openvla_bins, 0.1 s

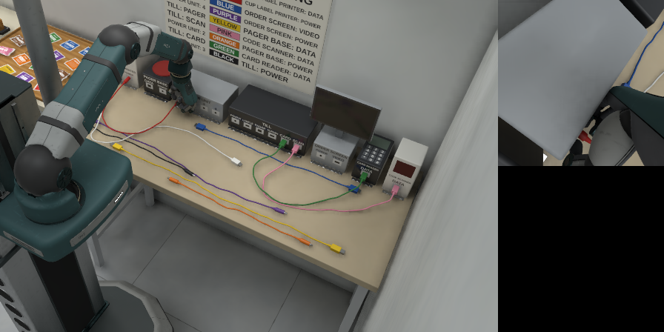R -247 -211 1742, -57 30 76, 64 74 20, 12, tips 17 28 107, 18 66 107, 7 43 74. Base. Camera 2039, 6 -67 -74

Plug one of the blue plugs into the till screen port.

133 124 123 129 130 129 31 128 128 128 128 128 128 128 128 128 128 128 128
